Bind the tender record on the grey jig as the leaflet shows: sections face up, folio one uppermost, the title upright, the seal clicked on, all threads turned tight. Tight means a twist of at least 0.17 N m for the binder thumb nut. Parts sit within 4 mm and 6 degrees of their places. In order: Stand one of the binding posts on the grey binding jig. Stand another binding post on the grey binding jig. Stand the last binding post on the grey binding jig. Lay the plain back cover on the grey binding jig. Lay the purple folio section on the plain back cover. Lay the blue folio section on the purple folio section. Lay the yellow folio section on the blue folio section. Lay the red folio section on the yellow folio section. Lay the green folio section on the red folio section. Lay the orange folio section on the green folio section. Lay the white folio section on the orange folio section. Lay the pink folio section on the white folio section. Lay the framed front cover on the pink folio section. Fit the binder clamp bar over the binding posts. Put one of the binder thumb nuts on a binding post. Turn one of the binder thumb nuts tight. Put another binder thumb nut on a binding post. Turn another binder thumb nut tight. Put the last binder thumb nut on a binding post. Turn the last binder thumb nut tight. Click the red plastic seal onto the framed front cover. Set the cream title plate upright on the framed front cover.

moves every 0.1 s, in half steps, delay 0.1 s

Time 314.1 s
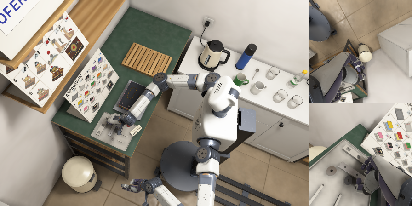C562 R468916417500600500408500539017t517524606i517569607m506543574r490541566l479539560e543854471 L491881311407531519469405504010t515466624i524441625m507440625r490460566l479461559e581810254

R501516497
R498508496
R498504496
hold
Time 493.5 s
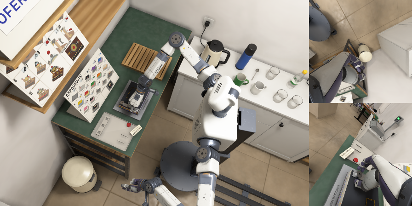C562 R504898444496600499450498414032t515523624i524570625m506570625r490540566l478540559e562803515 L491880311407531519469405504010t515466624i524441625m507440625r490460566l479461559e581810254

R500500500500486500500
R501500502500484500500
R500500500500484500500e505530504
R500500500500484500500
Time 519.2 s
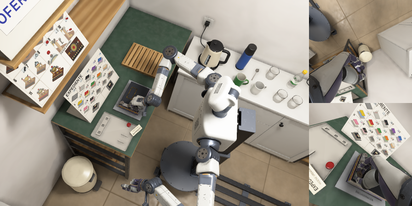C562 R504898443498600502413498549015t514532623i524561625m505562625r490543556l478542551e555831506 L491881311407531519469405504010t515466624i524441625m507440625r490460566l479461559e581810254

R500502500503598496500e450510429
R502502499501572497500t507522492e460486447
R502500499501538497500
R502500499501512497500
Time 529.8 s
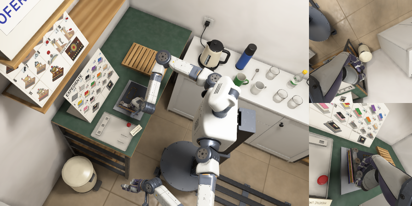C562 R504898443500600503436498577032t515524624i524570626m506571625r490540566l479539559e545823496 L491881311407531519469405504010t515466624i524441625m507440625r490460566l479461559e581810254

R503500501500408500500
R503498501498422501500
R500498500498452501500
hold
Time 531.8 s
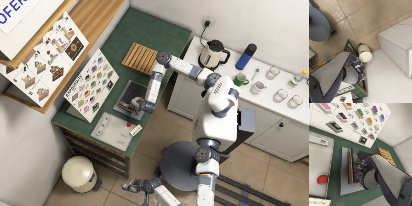C562 R504899443501600502448498586013t505533623i525559625m506562625r490540562l479539556e544826495 L491881311407531519469405504010t515466624i524441625m507440625r490460566l479461559e581810254

R503500501502520499500t515514496i498494498m500492497r500501497l500500498
Rt513510497i498495498m499492497l500500498
R504500503t511508498i498496499m499493497r500501498l500501498
Rt507506499i498497499m500495498
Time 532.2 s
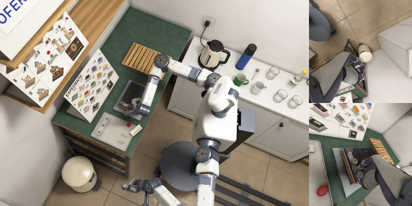C562 R503898443501600503469498595015t511532624i525559625m506565626r490541558l479540553e542828490 L491881311407531519469405504010t515466624i524441625m507440625r490460566l479461559e581810254

R505500502499500498500t494501500i500499500m500498500r500500501l500500501
Rt491498500i501502500m501501500
Rt492496500i501504500m500503500
Rt495495500i500506500m500505500
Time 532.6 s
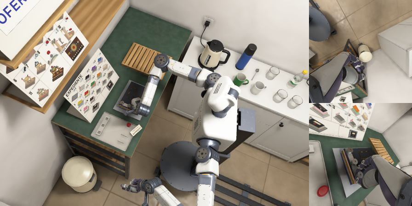C562 R503898443501600502470498595016t515531624i525559625m506566626r490541558l478540553e542828490 L491881311407531519469405504010t515466624i524441625m507440625r490460566l479461559e581810254

Rt500489500i501514500m500511499r500500502l500500502
Rt503491500i500513499m500506499r500498503l500500503
Ri498508500r500498503l500500503
Rt502499500i498501500m500499500r500499503l500500503
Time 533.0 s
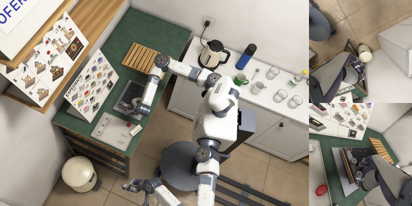C562 R504898443502600503470498595038t512522624i526573625m506575625r490540561l478540555e542828490 L491880311407531519469405504010t515466624i524441625m507440625r490460566l479461559e581810254

Rt502500500m500499500
Ri500498500r500500502
Rr500500502l501500501
hold
R500494500r500501501l500500501
R500488500r500501501l500499501e498486501
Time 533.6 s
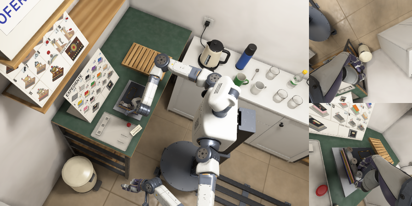C562 R504898443502600502470498595038t515520624i524573625m506574625r490539565l479540558e542828490 L491881311407531519469405504010t515466624i524441625m507440625r490460566l479461559e581810254

R497476495500494500500e493464499
R495470487500484500500e491454496
R488474474500468500500e493460495
R482486462498450501500e495472496
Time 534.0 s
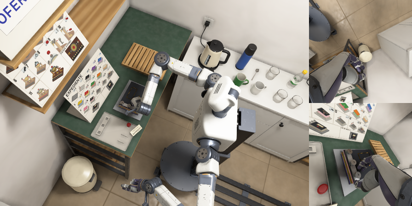C562 R503894442501600503464498593038t515520624i524573625m506574625r490540566l479539559e541822490 L491881311407531519469405504010t515466624i524441625m507440625r490460566l479461559e581811254

R476508452497434499500e496486493
R475528445497428499500e499506498
R474542444496424502500
R475550445496426502500
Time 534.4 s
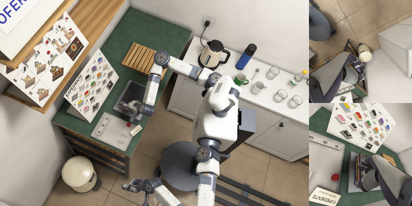C562 R498895432501600502427499568038t515520624i524573625m506574625r490540566l479539559e540818489 L491880311407531519470405504010t515466624i524441625m507440625r490460566l479461559e581810254

R477550453496436502500
R484548463498450501500
R489536476498468501500e499514494
R494524489498484501500e499508494
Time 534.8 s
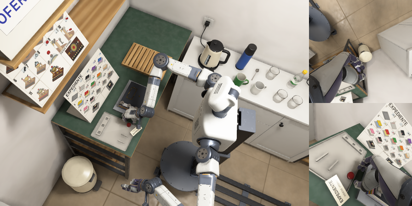C562 R494906421500600501403500524038t515520624i524573625m506574625r490540566l479539559e540823488 L491880311407531519469405504010t515466624i524441625m507440625r490460566l479461559e581811254

R498514496
hold
hold
hold
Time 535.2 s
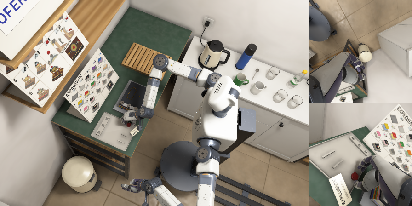C562 R493909420500600500402500520038t515520624i524573625m506574625r490540566l479539559e540824487 L491881311407531519469405504010t515466624i524441625m507440625r490460566l479461559e581810254

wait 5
R502498499
hold
hold
hold
R498508501
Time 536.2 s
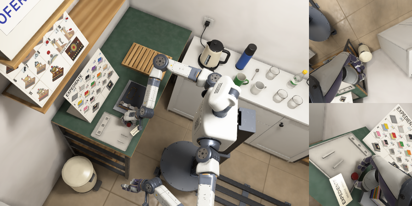C562 R493908420500600500402500520038t515520624i524573625m506574625r490540566l479539559e540824487 L491881311407531519469405504010t515466624i524441625m507440625r490460566l479461559e581810254

R498516501
R500524500
R502530499
R500526500
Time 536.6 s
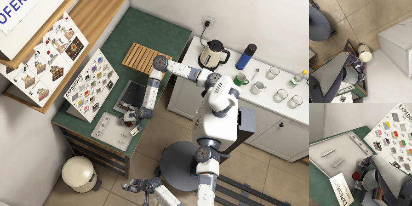C562 R493912420500600500402500520038t515520624i524573625m506574625r490540566l479539559e540826487 L491881311407531519469405504010t515466624i524441625m507440625r490460566l479461559e581810254

R500518500
hold
hold
hold
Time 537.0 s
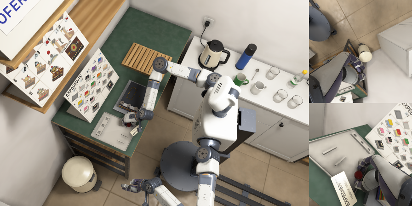C562 R493915420500600500402500520038t515520624i524573625m506574625r490540566l479539559e540829486 L491881311407531519469405504010t515466624i524441625m507440625r490460566l479461559e581810254

Rt500510500i500490500m500490500
Rt500503500i500499500m500499500
Rt500502500i500497500m500497500
Rt500503500i500496500m500495500
Rt500503500i500495500m500495500
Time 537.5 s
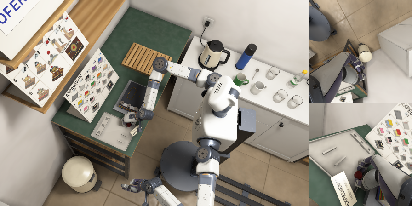C562 R493915420500600500402500520030t515525624i524569625m506570625r490540566l479539559e540829486 L491881311407531519469405504010t515466624i524441625m507440625r490460566l479461559e581810254

Rt500504500i500496500m500495500
R500502500i499499499m500499499
Rt501509498i499497499m500497498r500501498l500501498
Rt501515496i499495498m500494497r500500497l501500497
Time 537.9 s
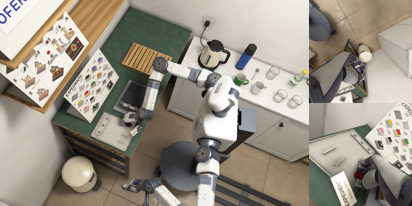C562 R493915420500600500402500520024t515526625i524565625m506566625r490540565l478539559e540829486 L491881311407531519469405504010t515466624i524441625m507440625r490460566l479461559e581810254

Rt501514496i499494499l501501497
Ri499493498m500493498r500500497l501501498
Rr500500497l500500498
Rr500500497l500500498
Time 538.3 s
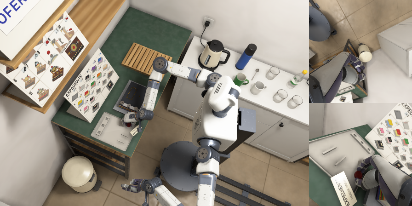C562 R493915420500600500402500520023t515528624i524565625m506566625r490540561l479540555e540829486 L491881311407531519469405504010t515466624i524441625m507440625r490460566l479461559e581810254

R500500500r500500497l500500498
R500496500
R500490500i499494499r500501497l500501498
R500478504e498480505
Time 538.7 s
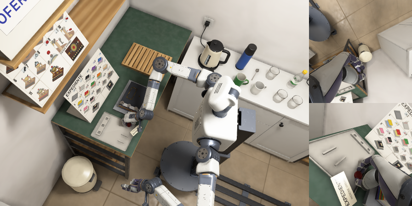C562 R493915420500600500402500520023t515528624i524565625m506566625r491540559l479540553e540829486 L491881311407531519469405504010t515466624i524441625m507440625r490460566l479461559e581810254

R504460511500498500500e502466517
R510442526500494500500i499493498r499501499l500501499e515454540
R516426546500492500500e529446557
R522426565499488498500e546440575
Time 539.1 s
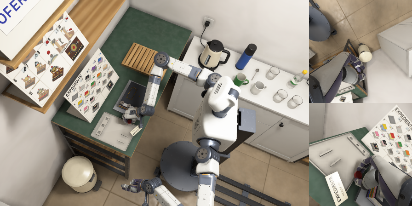C562 R494905424499600500402499517023t515528624i524565625m506566625r490541557l478542552e541822491 L491881311407531519469405504010t515466624i524441625m507440625r490460566l479461559e581810254

R527432583499484498500r500502499e566440587
R533452594499484498500e582458592
R534472600500482500500e594472590
R536492608500480500500e605482584
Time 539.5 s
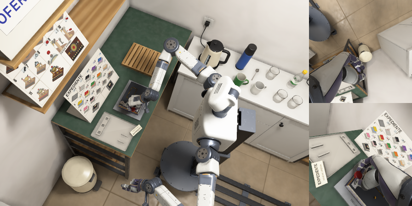C562 R502892446500600500400500504023t515528624i524565625m506566625r490543556l478542551e560810514 L491880311407531519469405504010t515466624i524441625m507440625r490460566l479461559e581810254

R537508610500480500500e607492571
R532518596500482500500e603514560
R526522577500486500500e585522543
R518522554500492500500
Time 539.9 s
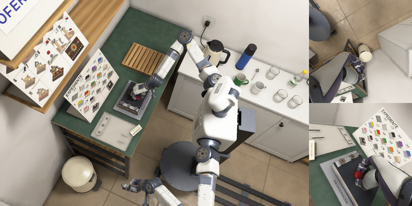C562 R508894465499600500400499492023t515528624i524565625m506566625r490543556l478542551e577810525 L491880311407531519469405504010t515466624i524441625m507440625r490460566l479461559e581811254

R508518527
R502512508501498497500
hold
R499500498500500500500
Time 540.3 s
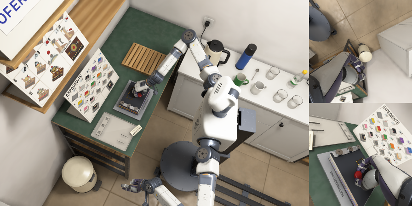C562 R510897470500600500401500489023t515528624i524565625m506566625r490543556l478542551e584812528 L491881311407531519469405504010t515466624i524441625m507440625r490460566l479461559e581811254

R500500500
hold
hold
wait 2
R500502500499500503500
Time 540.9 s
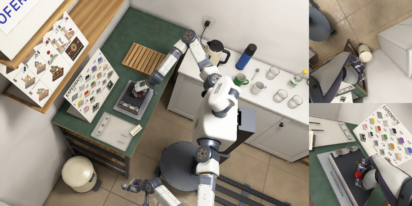C562 R510897470500600500401500489023t515528624i524565625m506566625r490543556l478542551e584812528 L491881311407531519469405504010t515466624i524441625m507440625r490460566l479461559e581811254

R500502500500500504500
R500504500500500504500
R500506500499500503500
R500508500
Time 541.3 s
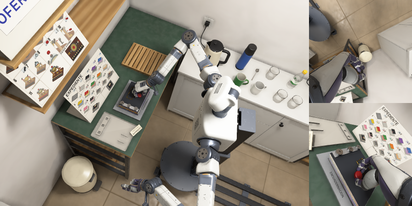C562 R510898470497600499401497489023t515528624i524565625m506566625r490543556l478542551e585813529 L491881311407531519469405504010t515466624i524441625m507440625r490460566l479461559e581811254

R500510500
R500510500
R498506501
hold
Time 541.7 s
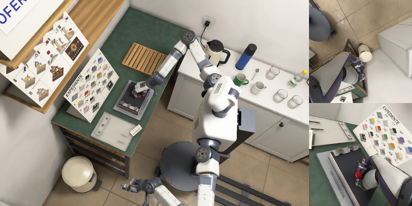C562 R509900470497600499401497489023t515528624i524565625m506566625r490543556l478542551e585814528 L491881311407531519469405504010t515466624i524441625m507440625r490460566l479461559e581811254

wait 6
Rt500507498i500497499m500497499
Rt500501500i500499500m500499500
Rt500498500i500502500m500502500
Rt500496500i500504500m500504500
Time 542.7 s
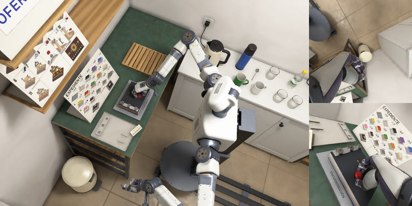C562 R509900470497600499401497489024t515527624i524565625m506566625r490543556l478542551e585814528 L491881311407531519469405504010t515466624i524441625m507440625r490460566l479461559e581811254

Rt500494500i500508500m500507500r500499502l500499501
Rm500506500r500496503l500500503
Ri499504500r500499505l500499504
Rm500501500r500499503
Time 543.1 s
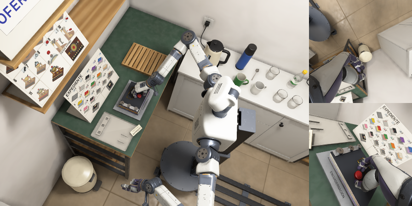C562 R509900470497600499401497489038t515521624i524573625m506573625r490540558l478541553e585814528 L491881311407531519469405504010t515466624i524441625m507440625r490460566l479461559e581811254

R500498500r500501505l501497504
R500492500l501498503
R495486498501500497500r500501503l501499503
R487482498502500495500r500500502
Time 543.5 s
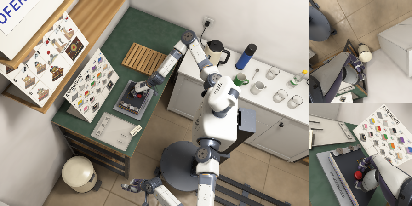C562 R509899470497600499401497489039t515520624i523573625m506574625r490541564l479539558e585813528 L491881311407531519469405504010t515466624i524441625m507440625r490460566l479461559e581811254

R476486497
R466494496r500499501l500500501
R469504497r500499501
R483512498
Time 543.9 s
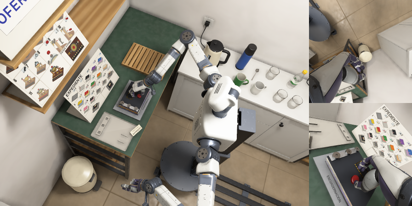C562 R505897470500600500401500489039t515520624i523573625m506574625r490541565l479539559e581812527 L491881311407531519469405504010t515466624i524441625m507440625r490460566l479461559e581811254

R495518498
R500522500e491504496
R501526502t501502500
R499530503
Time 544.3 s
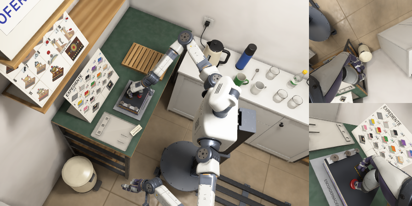C562 R502898469500600500401500489040t514519624i523573625m506574625r490540566l479539560e577811525 L491880311407530519470405504010t515466624i524441625m507440625r490460566l479461559e581810254

R500528504t502503501
R501522506
R503512505t503505501
R506500506
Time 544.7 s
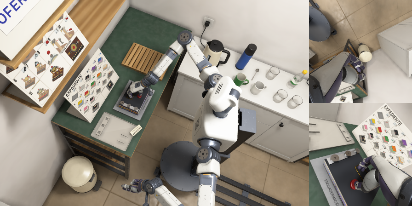C562 R502898469501600500401501489040t514519624i523573625m506574625r490540566l479539560e577811525 L491881311407531519470405504010t515466624i524441625m507440625r490460566l479461559e581811254

R515494506t503504500
R530492504
R535496501t500499500
R529506503t499498500
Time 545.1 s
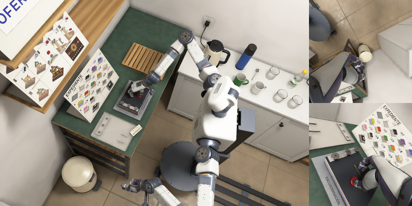C562 R505897470500600500401500489036t516523625i523573625m506574625r490540566l479539560e581811527 L491881311407531519469405504010t515466624i524441625m507440625r490460566l479461559e581811254

R516514500
R504518500
R498514501t499499500
R500508500
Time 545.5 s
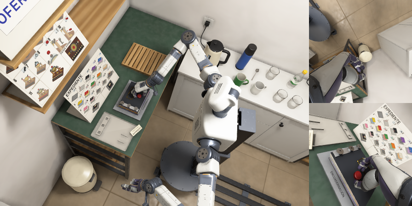C562 R509899470499600500401499489038t516521625i523573625m506574625r490540566l479539560e584813528 L491880311407531519469405504010t515466624i524441625m507440625r490460566l479461559e581810254

hold
hold
hold
Rt500505500i500490500m500490500
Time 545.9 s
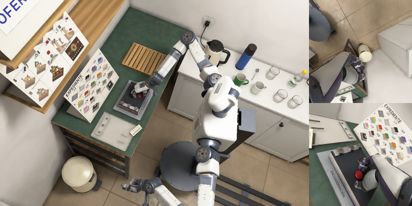C562 R510900470499600500401499489038t515520625i523573625m506574625r490540566l479539560e584814528 L491880311407531519469405504010t515466624i524441625m507440625r490460566l479461559e581810254

hold
Rt500505500i500495500m500495500
Rt500505500i500499500
Rt500505500
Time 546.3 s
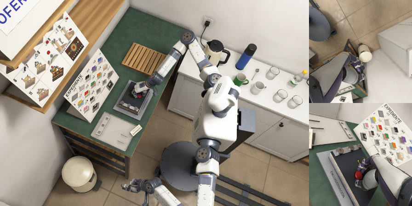C562 R509900470499600500401499489026t515525625i524566626m506566626r490540566l479539560e584814528 L491881311407531519469405504010t515466624i524441625m507440625r490460566l479461559e581810254

Rt500502499i500497499m500497499r500500499l500500499
Rm500496499r500500498l500500498
hold
R500500500r500501498l501501498
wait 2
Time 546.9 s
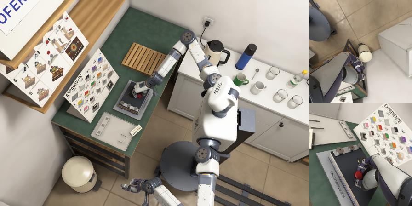C562 R509900470499600500401499489025t515526624i524565625m507566626r490541563l479540557e584814528 L491881311407531519469405504010t515466624i524441625m507440625r490460566l479461559e581811254

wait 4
R500496500
hold
R502494499
hold
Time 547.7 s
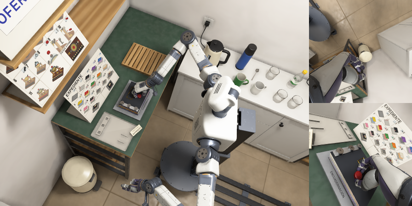C562 R509900470500600500401500489025t515526624i524565625m507566626r490541563l479540557e584814528 L491881311407531519469405504010t515466624i524441625m507440625r490460566l479461559e581811254

R500496500t501502500r500500499
hold
hold
Rt500502500
hold
hold
Ri500498500m500497499
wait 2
Rt500501500i500499500m500499500
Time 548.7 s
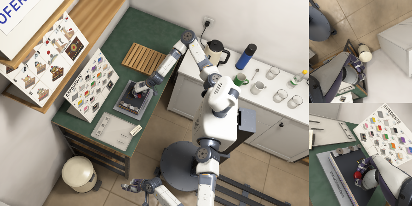C562 R509899470499600500401499489023t515527624i524564625m507565625r490541562l479540557e584813528 L491881311407531519469405504010t515466624i524441625m507440625r490460566l479461559e581811254

Rt500501500i500501500m500501500
Rt500498500i500503500m500503500
Rt500496500i500505500m500505500
Rt500489500i500511500m500511500r500500501l500500501
Rt500492500r500500502l500500502
R500500500
Rr500500502
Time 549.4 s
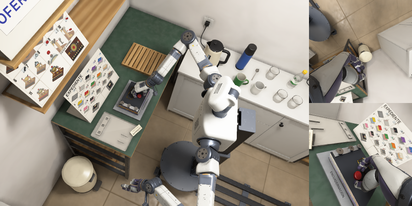C562 R509899470500600500401500489041t515518625i524574625m507575625r490541563l479540558e584813528 L491881311407531519469405504010t515466624i524441625m507440625r490460566l479461559e581811254

Rl500499501
Rr500499501
R500498500
R500496500
R501488497500498500500
R500476491500492500500e500478500
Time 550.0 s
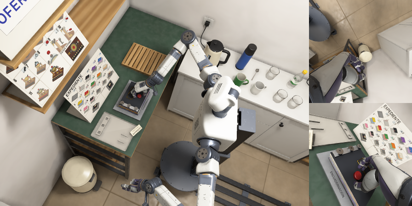C562 R509899470500600500401500489045t515517624i524576625m507577625r491540566l479539559e584813528 L491881311407531519469405504010t515466624i524441625m507440625r490460566l479461559e581811254

R497468479504478500500e494480497
R494470460507458501500e485486492
R493478442510442501500e469488485
R491484430512430500500e455482479
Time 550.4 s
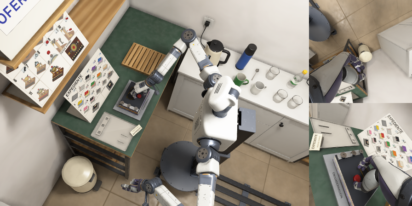C562 R509893465499600503404500472045t515517624i524576625m507577625r491540566l479539559e583810528 L491881311407531519469405504010t515466624i524441625m507440625r490460566l479461559e581810254

R493490424512424500500e443478470
R492494422513422502500e437480464
R491498425513424502500e433480457
R493504424512424500500e429486450
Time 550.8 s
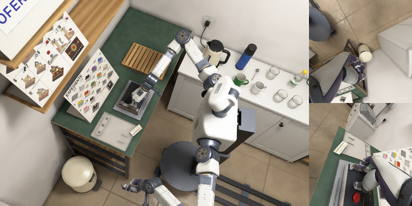C562 R507891447493599511438505421045t515517624i524576625m507577625r491540566l479539559e567804519 L491881311407531519469405504010t515466624i524441625m507440625r490460566l479461559e581811254

R493512424513422502500e429502445
R493520424513422502500e435520447
R494526426512422500500e437536443
R495530423512420500500e437542434
